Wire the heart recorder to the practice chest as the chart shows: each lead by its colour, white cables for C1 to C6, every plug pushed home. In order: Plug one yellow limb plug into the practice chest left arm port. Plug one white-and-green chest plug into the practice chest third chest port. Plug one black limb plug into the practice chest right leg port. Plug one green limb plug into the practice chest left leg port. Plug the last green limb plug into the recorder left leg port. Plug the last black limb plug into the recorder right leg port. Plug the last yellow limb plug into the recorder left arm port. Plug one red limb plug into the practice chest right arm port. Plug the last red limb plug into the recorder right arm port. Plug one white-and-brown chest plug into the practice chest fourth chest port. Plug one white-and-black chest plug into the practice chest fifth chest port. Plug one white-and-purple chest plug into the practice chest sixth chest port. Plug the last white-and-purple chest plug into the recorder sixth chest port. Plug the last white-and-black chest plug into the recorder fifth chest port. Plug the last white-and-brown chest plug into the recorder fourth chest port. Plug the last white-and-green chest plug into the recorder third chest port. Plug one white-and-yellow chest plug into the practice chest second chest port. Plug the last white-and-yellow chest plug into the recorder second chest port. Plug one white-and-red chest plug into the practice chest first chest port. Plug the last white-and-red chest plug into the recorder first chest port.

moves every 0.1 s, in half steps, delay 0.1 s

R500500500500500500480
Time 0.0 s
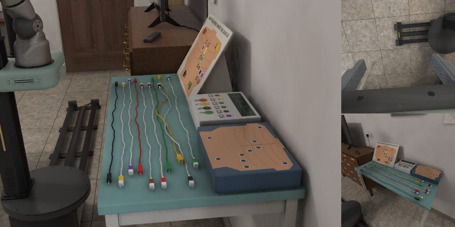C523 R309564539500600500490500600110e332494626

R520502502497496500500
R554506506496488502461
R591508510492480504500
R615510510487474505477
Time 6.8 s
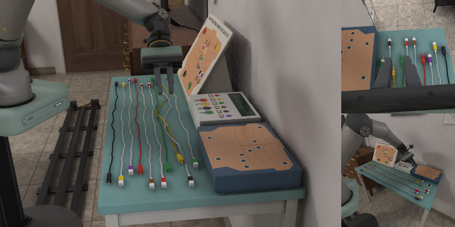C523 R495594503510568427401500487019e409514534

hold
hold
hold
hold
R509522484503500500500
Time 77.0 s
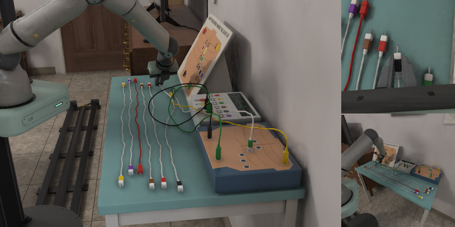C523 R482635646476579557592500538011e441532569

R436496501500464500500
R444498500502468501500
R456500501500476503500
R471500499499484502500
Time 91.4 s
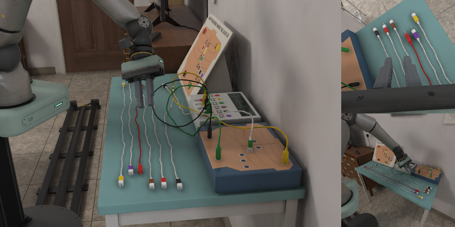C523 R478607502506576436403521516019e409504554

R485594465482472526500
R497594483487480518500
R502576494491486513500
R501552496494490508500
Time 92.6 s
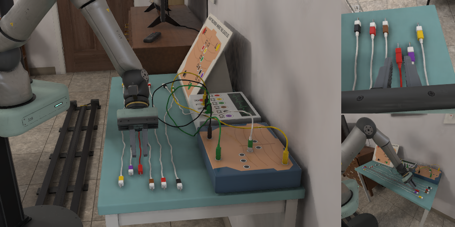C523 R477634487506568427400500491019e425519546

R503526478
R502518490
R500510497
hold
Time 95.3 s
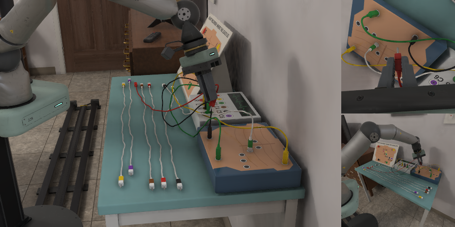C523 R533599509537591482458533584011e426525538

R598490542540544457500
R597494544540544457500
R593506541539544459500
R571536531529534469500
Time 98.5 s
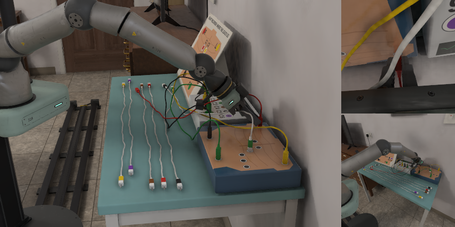C523 R561625521569572494510500600011e439545538

hold
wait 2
R500502500500500503510
R498502499500500503508
hold
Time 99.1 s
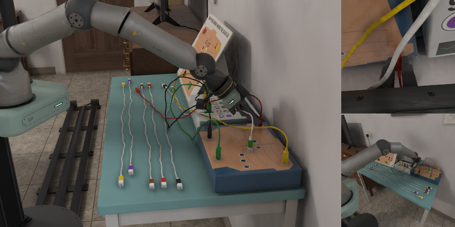C523 R561625521568573494510500600020e439545538

hold
hold
R494488501
R483474503
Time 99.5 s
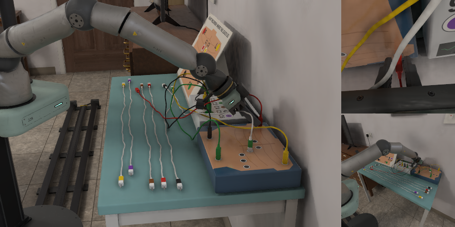C523 R561625521568573494510500600019e439544538

R473450503502504504500
R467430506508506510500
R461414517515512520500
R458408524522518528500
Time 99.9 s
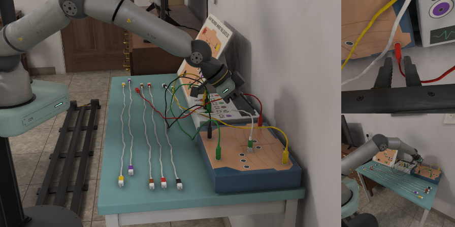C523 R554612522564577494513496599019e433533541

R447422551524520532500
R430450575526522533500
R422472594524522532500
R420486600524520532500
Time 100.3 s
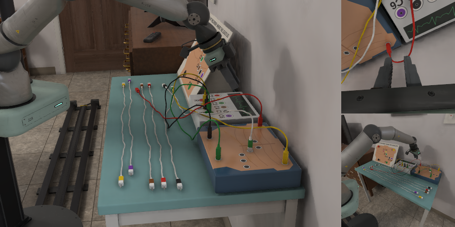C523 R541598535544590501531484594019e427521549

R419492604525520530500
R417496603524520529500
R417502603524518529500
R417508603524518529500
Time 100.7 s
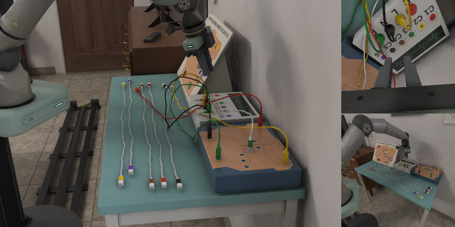C523 R521596560523596514551476583019e421512556

R419514604523518531500
R419518604523518531500
R420524603524520529500
R419530602524520529500e491490506
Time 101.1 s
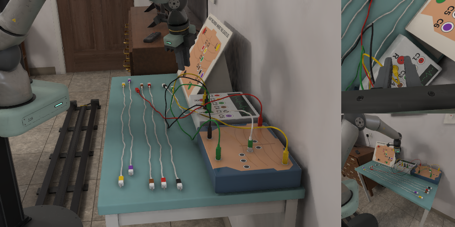C523 R505599579507596526565476572019e417507561

R421534601524518529500
R423536600524518529500
R421536601524518529500
R421536598522518528500
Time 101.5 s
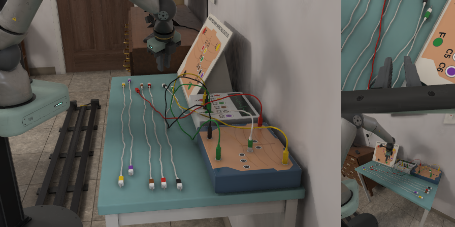C523 R485607604490589544581482555019e416506563

R425540596522518528500
R430546593525518527500
R441560576524520529500
R457576558522520528500
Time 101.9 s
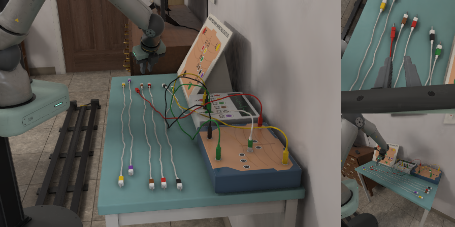C523 R471616622481579559590490542019e421511562

R476574537519516521500
R490560518514510515500
R498536506509506509500
R502514501
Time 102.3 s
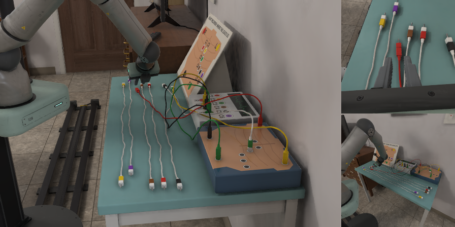C523 R466631629476568570595500532019e431522558

R500502500
hold
hold
R496504517
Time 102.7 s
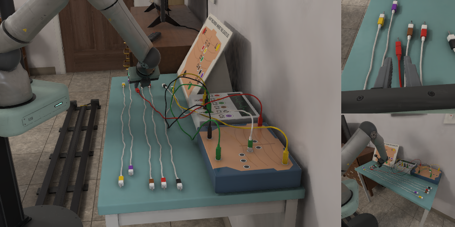C523 R466632629477567571595500531019e432522557

R489510536497500500500
R486518544
R488524541498502499500
R492526526
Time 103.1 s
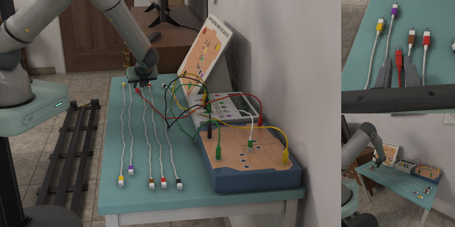C523 R464635638477568570595500531019e434524561

R496522512
R500514503
hold
hold
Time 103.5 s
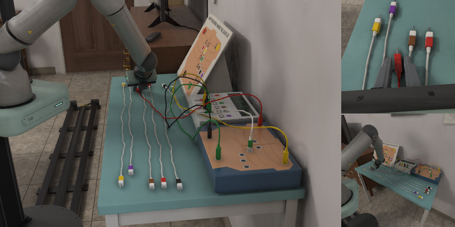C523 R463638639477568570595500531019e436526562

R498500499500500500481
hold
R500500500
hold
hold
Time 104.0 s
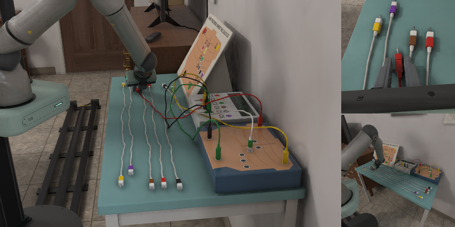C523 R463638639477568570595500531012e436526562

hold
hold
hold
R501484498
R504464498498498499500
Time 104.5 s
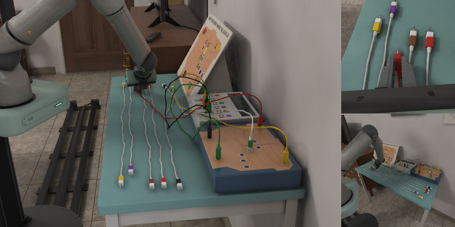C523 R463637639477568570595500531011e435525562

R515434486491494491500
R527412472482490485500
R533398464477488481500
R540400460474484477500
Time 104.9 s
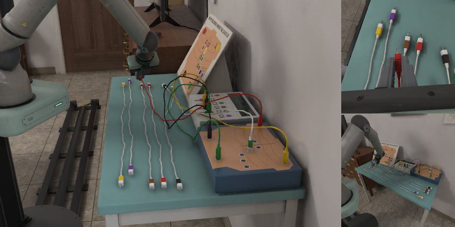C523 R468619634481578560593494537011e422511568

R551408445471482472500
R562422433466480469500
R571446423461478465500
R579466416458476463500
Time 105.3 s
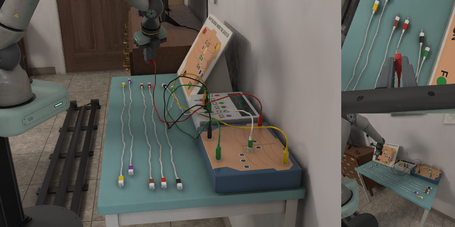C523 R482602620494593536583484553011e411502574

R579478412457476460500
R579484412457476460500
R578486413457474460500
R578486413456474459500
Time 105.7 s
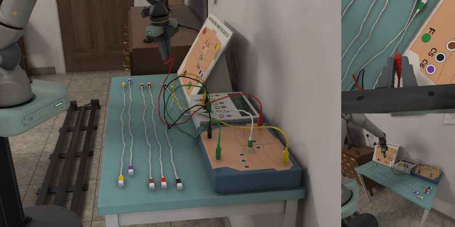C523 R499598600519598507566482573011e409500577

R577486412456476459500
R574490413456476459500
R573500414457476460500
R567512422461478465500e518514523
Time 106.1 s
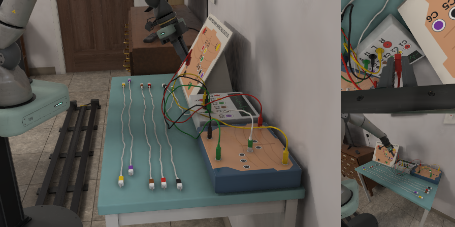C523 R518595579552583480545493589011e409501581

R548540446471484475500e529522535
R526566470483488483500
R512576489490492490500
R504576498495496497500
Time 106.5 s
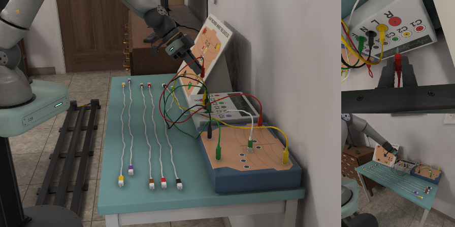C523 R523606573562574475538499593011e416507591

R502562501497498498500
R500544500
R499522502
hold
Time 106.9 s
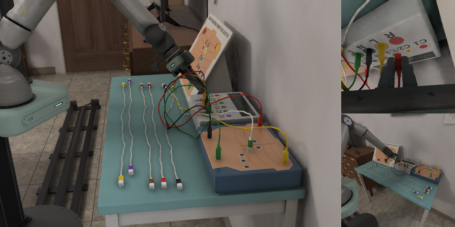C523 R523616573563573475537500593011e420513603

hold
R500502500
R500504500
R498506499
R498508499
